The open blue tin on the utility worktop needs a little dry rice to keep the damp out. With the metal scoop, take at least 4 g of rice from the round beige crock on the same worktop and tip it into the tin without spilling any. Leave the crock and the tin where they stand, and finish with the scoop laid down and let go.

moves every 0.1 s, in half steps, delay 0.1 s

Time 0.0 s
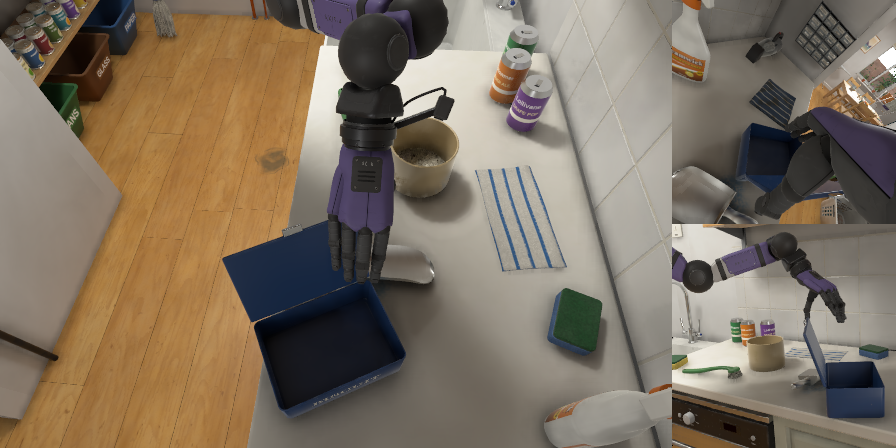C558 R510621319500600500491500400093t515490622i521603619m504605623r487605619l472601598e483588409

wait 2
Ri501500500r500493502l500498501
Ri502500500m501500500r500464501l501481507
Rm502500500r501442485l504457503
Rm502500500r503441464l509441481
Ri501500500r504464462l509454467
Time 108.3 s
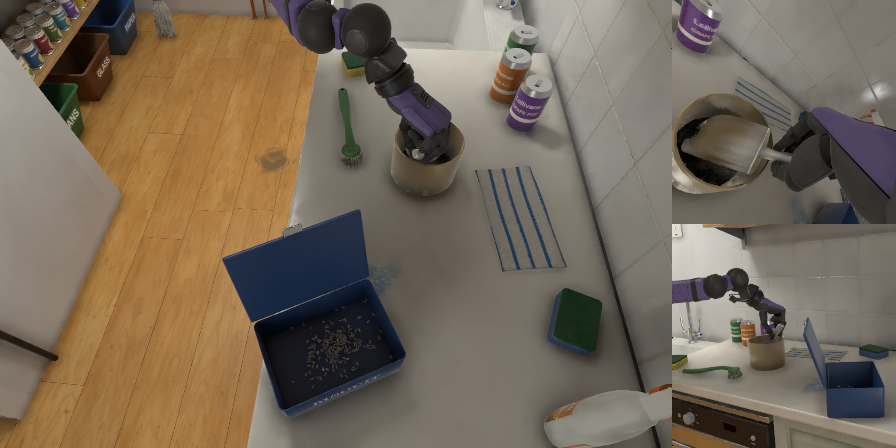C558 R536643376498598482592495462010t515534622i524559622m507558623r492529564l483531557e466601459

hold
hold
hold
Rt504521491
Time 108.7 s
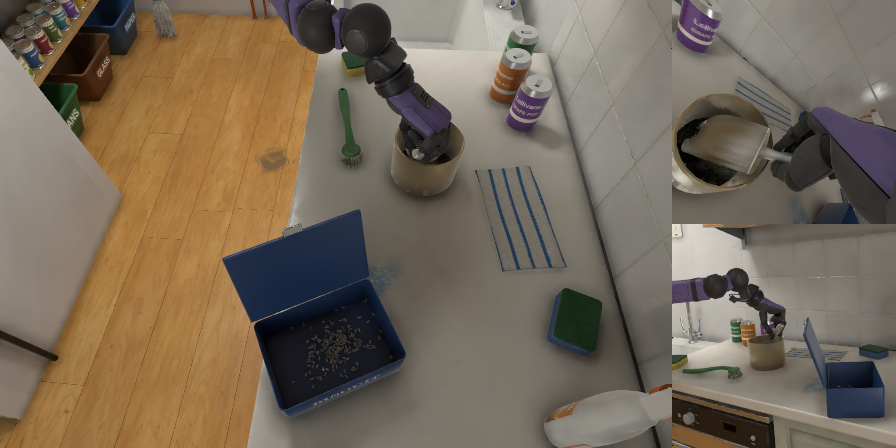C558 R536643376498598482592495462010t515534622i524559622m507558623r492529564l483531557e466601459

hold
hold
hold
hold
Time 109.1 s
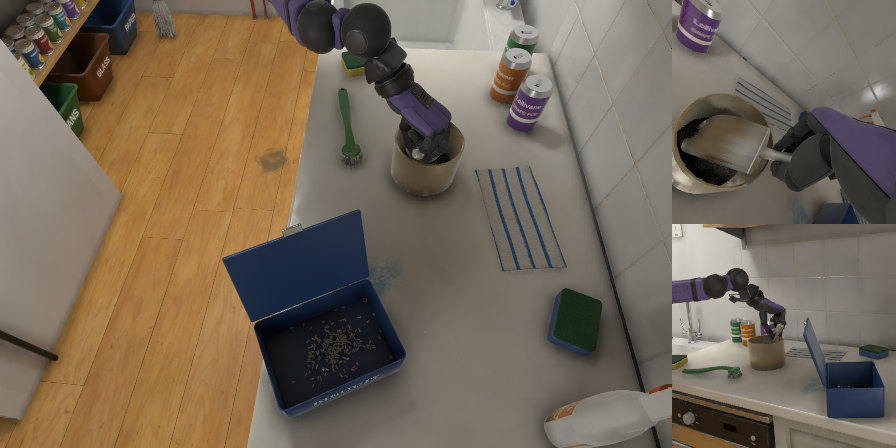C558 R536643376498598482592495462010t516534622i524559622m507558623r492529564l483531557e466601459

hold
hold
hold
hold
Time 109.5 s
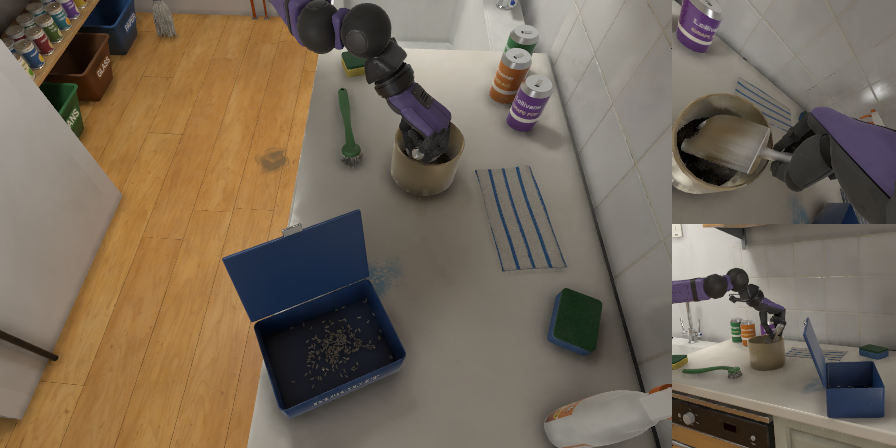C558 R536643376498598482592495462010t516534622i524559622m507558623r492529564l483531557e466601459

hold
hold
hold
hold
hold
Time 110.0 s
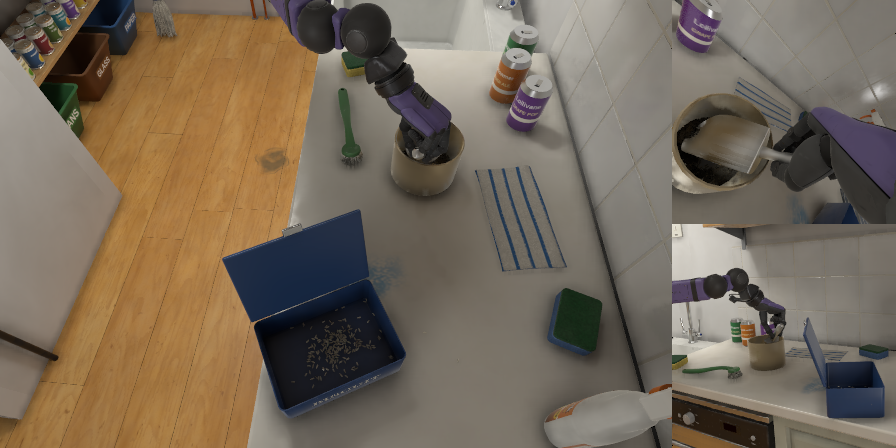C558 R536643376498598482592495462010t516534622i524559622m507558623r492529564l483531557e466601459

R499506498506502498500
R497512497510504497500
R496514495511504496500
R499514496511502496500
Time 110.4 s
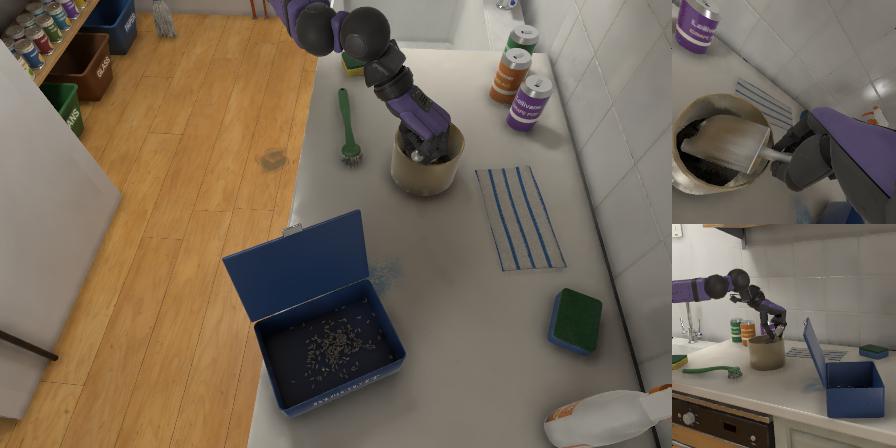C558 R536644376499599486592496461010t516534622i524559622m507558623r492529564l483531557e466599457

R501514496511500496500
R499514498511500496500
hold
hold
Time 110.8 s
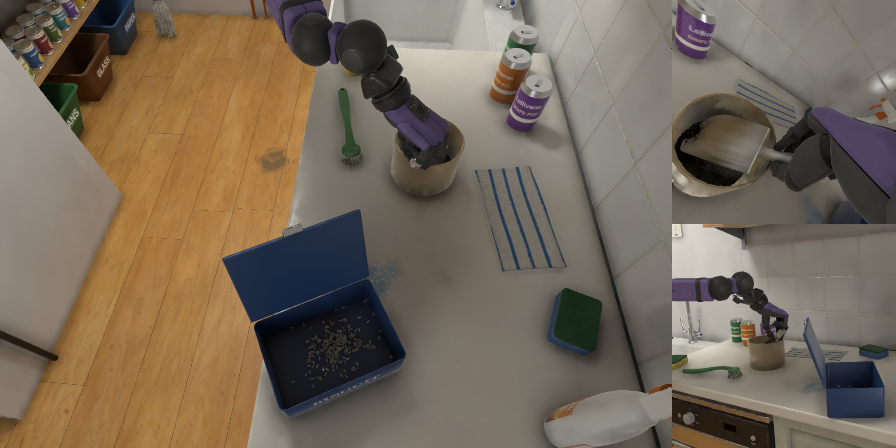C558 R536646375501600494591496460009t516534622i524559622m507558622r492529564l483531557e466595453

hold
hold
hold
hold
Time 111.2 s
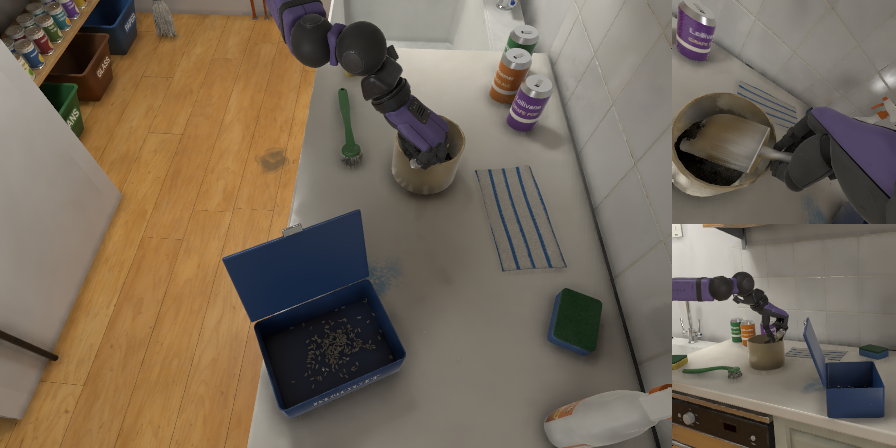C558 R536647376502600495591496460009t516534622i524559622m507558622r492529564l483531557e466595453

hold
hold
hold
hold
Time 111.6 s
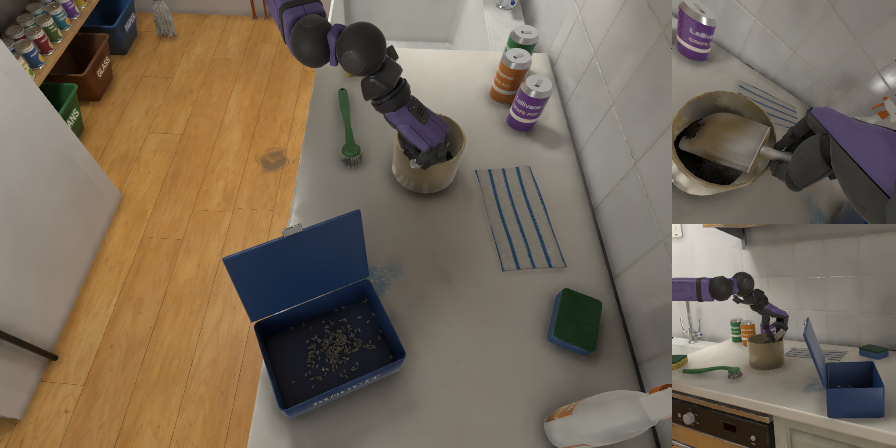C558 R536647376502600495591496460009t517534622i524559622m507558622r492529564l483531557e466595452

Rt502520492
hold
hold
hold
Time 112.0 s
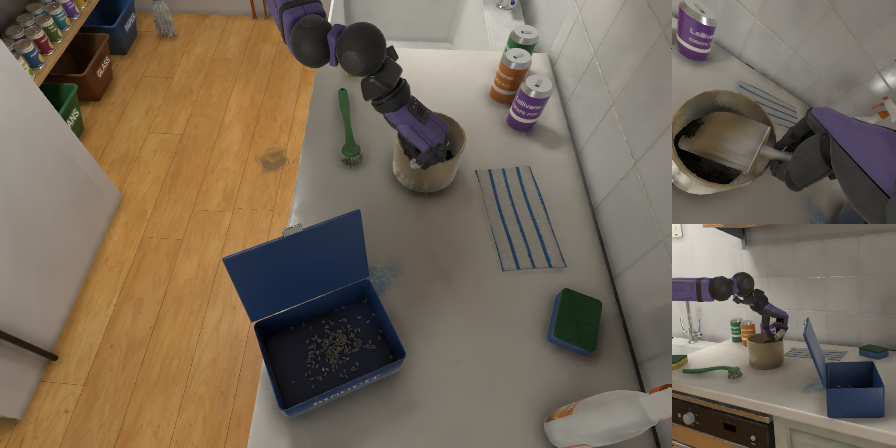C558 R536647376502600495591496460009t517535622i524559622m507558622r492529564l483531557e466595452

hold
hold
hold
hold
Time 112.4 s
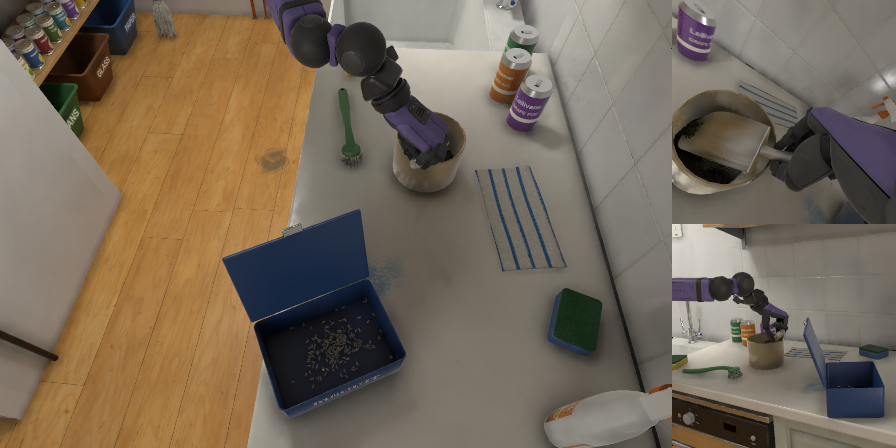C558 R536647376502600495591496460009t517535622i524559622m507558622r492529564l483531557e466595452

Rt501520492m499491496
hold
hold
hold
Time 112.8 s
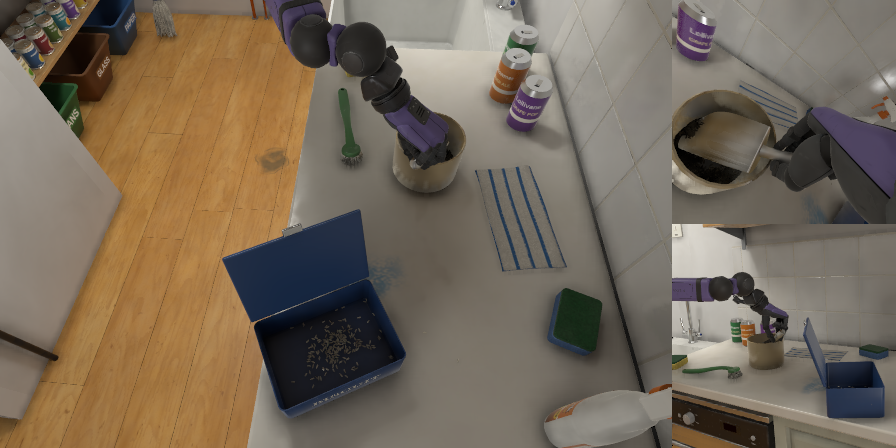C558 R536647376502600495591496460009t517534622i524559622m506558622r492529564l483531557e466595452

hold
hold
hold
hold
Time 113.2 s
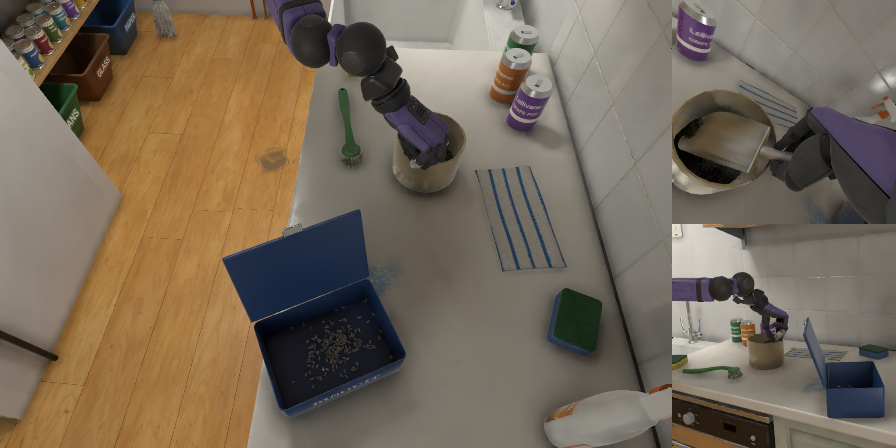C558 R536647376502600495591496460009t517534622i524559622m506558622r492529564l483531557e466595452

hold
hold
hold
Rt500520492m499492496
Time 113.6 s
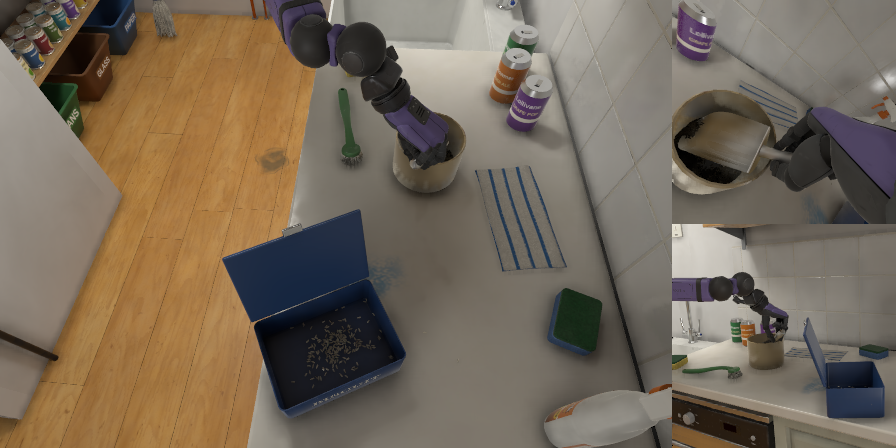C558 R536647376502600495591496460009t517534622i524559622m506558622r492529564l483531557e466595453

hold
hold
hold
hold
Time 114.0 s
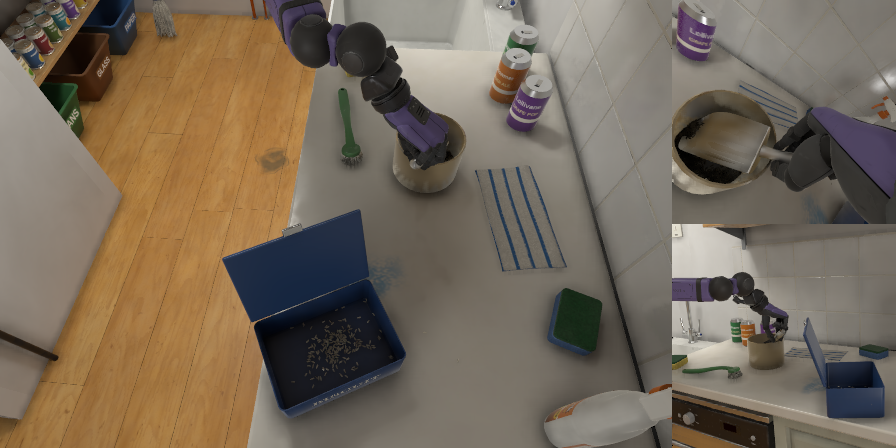C558 R536647376502600495591496460009t516534622i524559622m506558622r492529564l483531557e466595453

hold
hold
hold
hold
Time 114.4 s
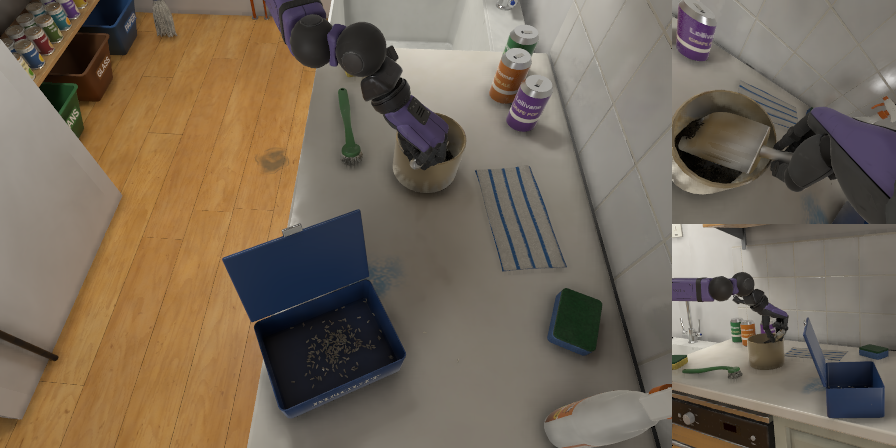C558 R536647376502600495591496460009t516534622i524559622m506558622r492529564l483531557e466595453

R494504496
R492504494
R489502491
R488502489
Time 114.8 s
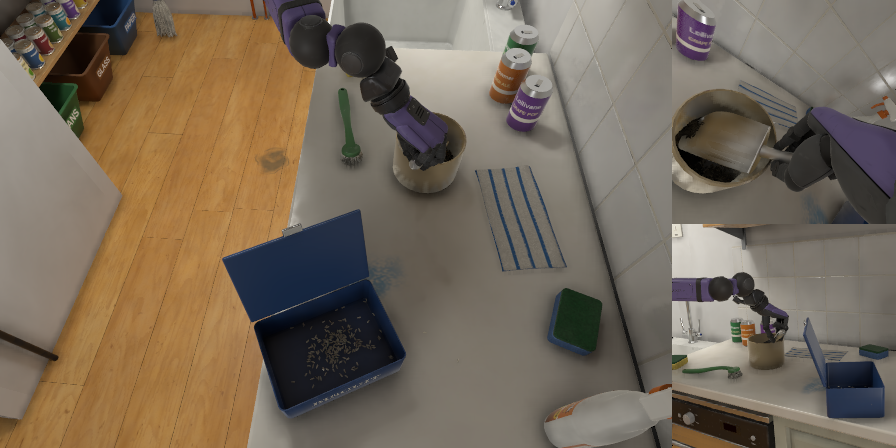C558 R535647375502600495591496460009t516535622i524559622m506558622r492529564l483531557e466595452

R487502487
R488504489
hold
hold
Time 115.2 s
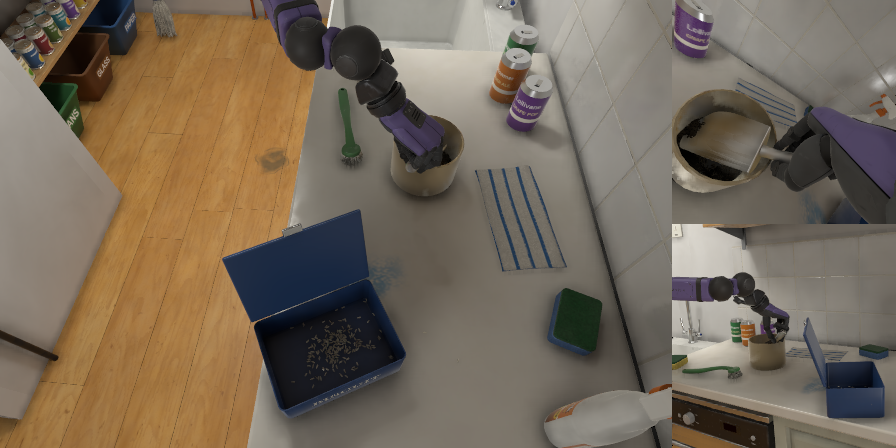C558 R534647374502600495591496460009t516535622i524560622m506558622r492529564l483531557e465594451

R495502497t499519492i498490497
hold
hold
hold
